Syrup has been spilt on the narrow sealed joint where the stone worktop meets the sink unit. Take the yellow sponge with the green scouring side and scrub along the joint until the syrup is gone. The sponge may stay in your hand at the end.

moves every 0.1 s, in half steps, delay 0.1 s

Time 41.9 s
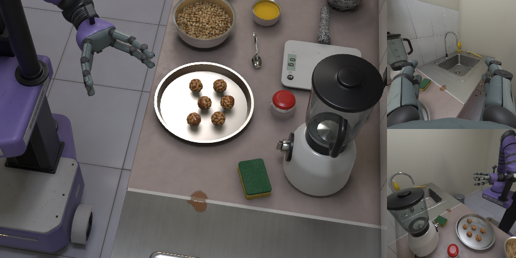C557 R459768463553507415415501447126t518426647i518574647m482574647r482426647e382702481

hold
R508504494502496504500t500505500i500495500m500495500r500505500
R523514486503488507500
R538524478505482513500
R552532470508476519500t500503500i500496500m500496500r500504500
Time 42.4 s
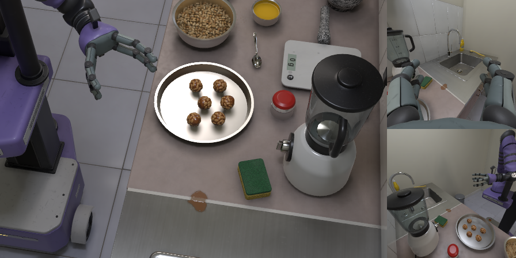C557 R464771460558512420419497441121t518431647i518569647m482569647r482431647e381702479

R562536466508470520500t500503500i500496500m500496500r500504500
R562536466508470520500t500503500
R560538467510470520500t500499500
R562540466511470521500t500507502i500489502m500489502r500511502
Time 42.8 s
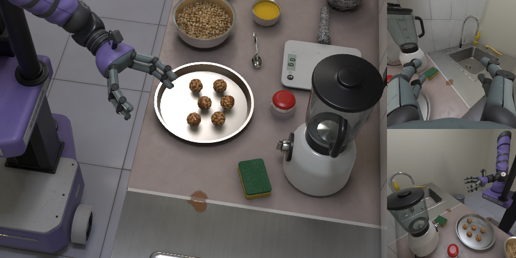C557 R479780453571527435435491425114t518434647i518565647m482565647r482435647e380703473

R562540466511468521500t500501500i500500499m500500499r500500499
R562542468510468520500t500505501i500493501m500493501r500507501
R561542469508470520500t500498499i500505499m500505499r500495499
R560542471508470520500
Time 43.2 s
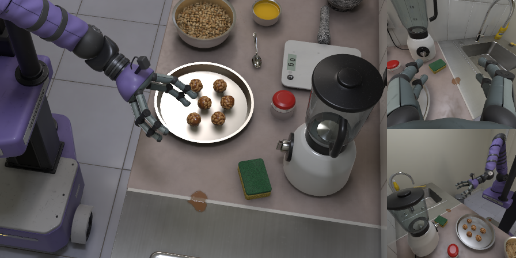C557 R493789447578543455456487411106t518438648i518560648m482560648r482440648e384706464

R560542471510470520500i500505499m500505499r500495499
R560544471510468520500
R560546473510468520500
R560548478510470520500
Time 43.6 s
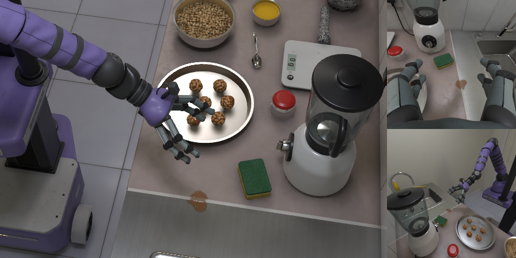C557 R506800441578558477479489403112t518436647i518564647m482564647r482436647e391713454

R560548482508470520500
R560548484508470520500
R559548486509470518500
R558550489509470518500
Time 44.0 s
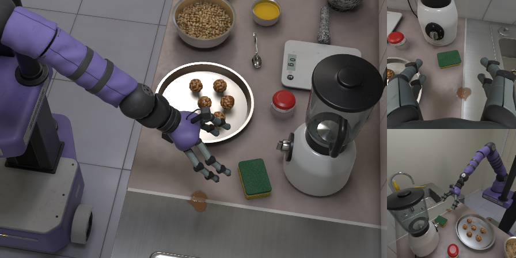C557 R518810438573569496501493400113t518436647i518564647m482564647r482436647e403719457

R552552490507474517500
R547550498505480513500
R539544501503488507500
R531536502
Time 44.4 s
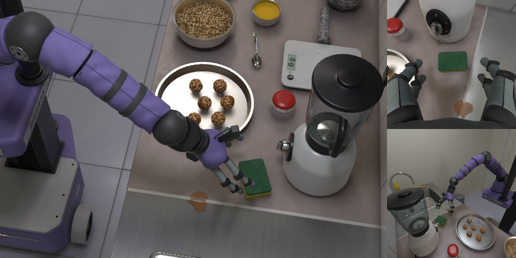C557 R530822437563577513520500402113t518436647i518564647m482564647r482436647e421738457

R519522503
R507508501
hold
hold
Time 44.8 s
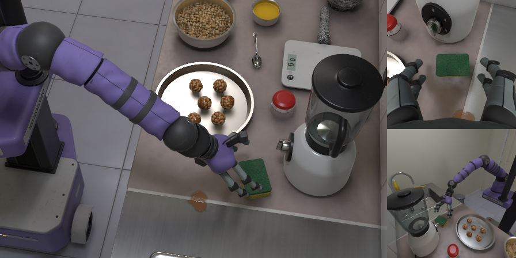C557 R532826437563577513520500402113t518436647i518564647m482564647r482436647e423741457

R513516501500500506500t500504500i500497500m500497500r500503500
R526536500499500513500i500497501m500497501r500503501
R530552505496502517500t500507501i500491502m500491502r500509502
R525552503495502515500t500503500i500496500m500496500r500504500
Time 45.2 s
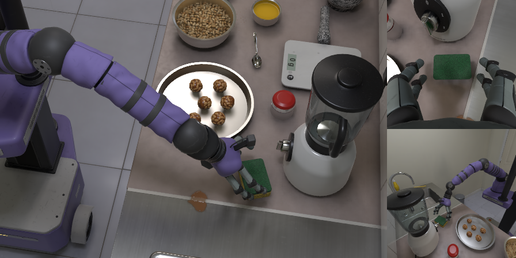C557 R536831437558581512520501402107t518439647i518562647m482562647r482438647e427747459

R516540502t500507499i500492499m500492499r500508499
R509526501t500507499i500492499m500492499r500508499
R502510499500500500500t500507499i500490499m500490499r500510499
Rt500507500i500489500m500489500r500511500
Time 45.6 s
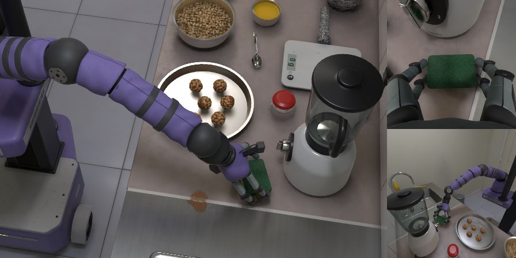C557 R539839438554584511519500402087t518448646i518552647m482552647r482448647e433758461

Rt500507500i500495500m500495500r500505500
Rt500507500i500495500m500495500r500505500
Rt500506500i500495500m500495500r500505500
Rt500501500
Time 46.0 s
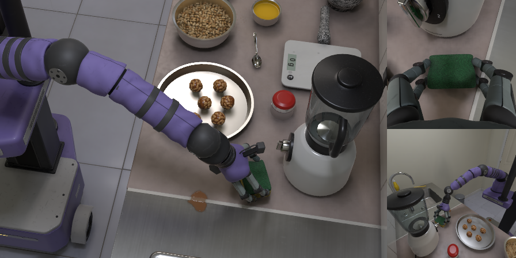C557 R539839438553584511519500402077t518454646i518547647m482549646r482451646e433758461

Rt500502500m500495500r500505500
Rm500494500r500506500
Rt500503500
Rt500504500
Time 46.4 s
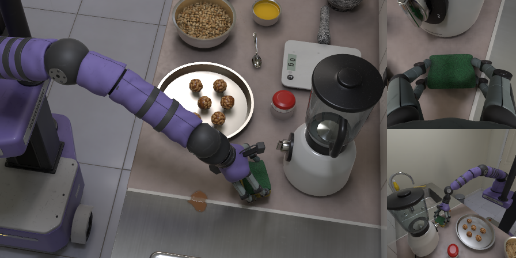C557 R539839438553584511519500402076t518453646i518546647m482548646r482451646e433758461

hold
Rt500502500i500496500
R500498500t500505500i500490500m500489500r500511500
R497484497t500509500i500484499m500484500r500516500
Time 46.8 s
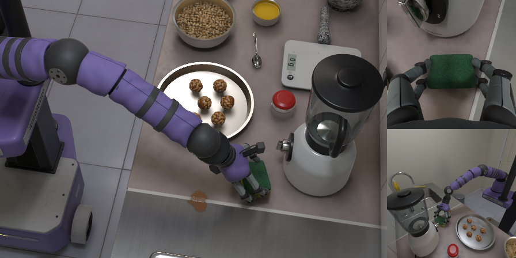C557 R539839438553584511519500402074t518455646i518545647m482547646r482453646e433758461

R488470492500502500500t500511499i500484498m500483499r500517499
R469462478499512498500t500511499i500485498m500484498r500517498
R454462467500522496500i500491499m500488499r500513499
R445474462500528496500t500505500r500510499
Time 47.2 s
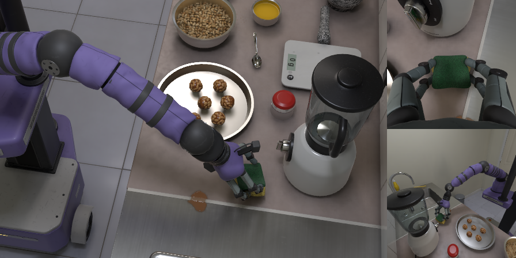C557 R533832433556583506510500401051t518465646i518532646m482539646r482461646e428747461

R442488459500530496500i500497500m500492500
R445500462500526496500i500499501m500493500r500507500
R451508466498522496500t500501500m500494500r500506500
R466518475499518498500i500499500m500494499
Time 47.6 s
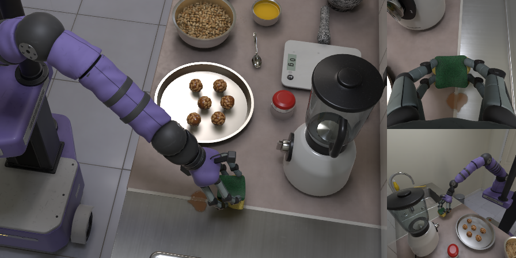C557 R521831424559581494490500400051t518466646i518533647m482539647r482460647e421736460

R479520485499514498500t500500501i500499500m500495500r500506500
R488514492i500500499
Rr500506500
Rt500501499r500506499
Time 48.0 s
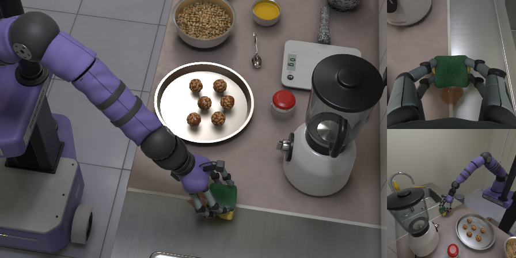C557 R518834422559580490484500401054t518464647i518534646m482540647r482459647e420736459

Ri500499500m500494499
R498502501r500506499
R496514502t500501500
R488526503
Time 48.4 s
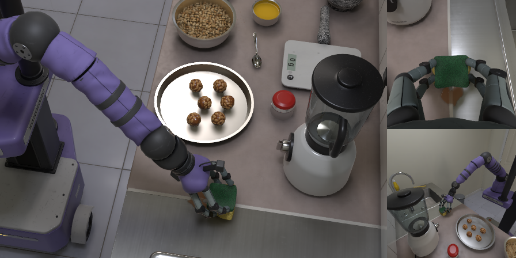C557 R517835422559580490484500401055t518464646i518535646m482541647r482459647e420736459

R469526504r500506500
R448516504
R421510508
R403506512m500494500
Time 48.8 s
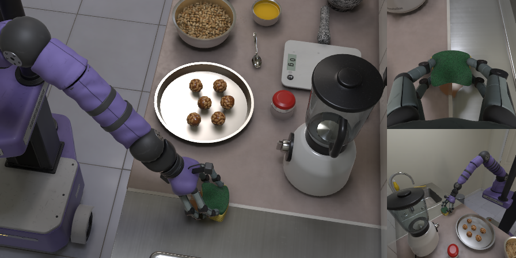C557 R507839423559580490484499401060t519462647i518538647m482541647r482459647e413732451

R411502510
R438502508
R486504502
R530504494
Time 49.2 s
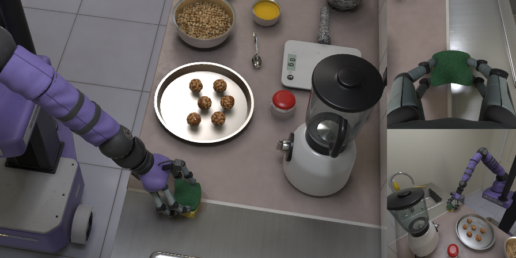C557 R495839425559580490484500401060t519462647i518538647m482541647r482459647e403727443

R567504490
R589502485
R582502488
R558502494
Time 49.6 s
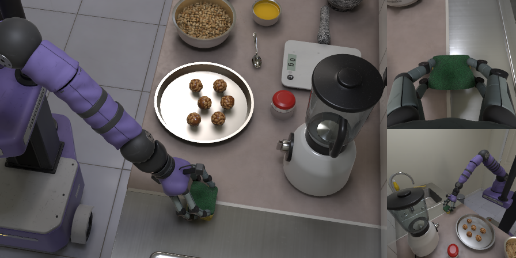C557 R510839422559581490484500401060t519462647i518538647m482541647r482459647e416734453

R512502502
R469502508
R433502517
R414502522
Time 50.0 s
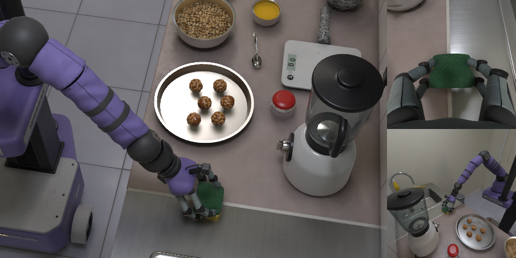C557 R506839424559580490484500401060t519462647i518538647m482541647r482459647e412731451

R420502522
R445502514
R491502504
R533504497
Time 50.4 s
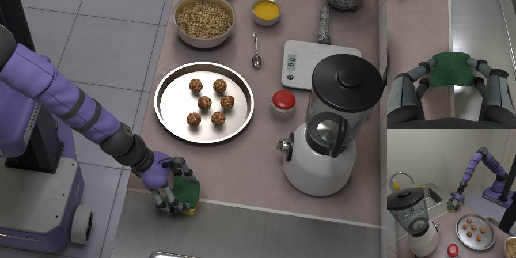C557 R495839427559580490484499401060t519462647i518538647m482541647r482459647e403727444

R568504492i500496500
R587502486
R582502488
R560502493e549534540
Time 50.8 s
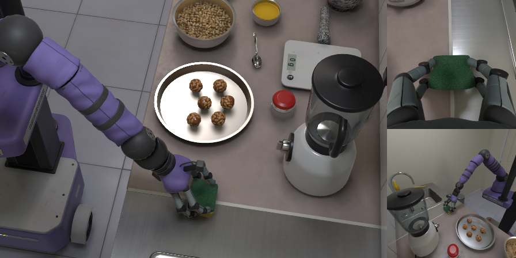C557 R511839424558581490484500401060t519462647i518538647m482541647r482459647e417733455

R521502498e518514517
R484502504e488492492
R453502506
R430502509
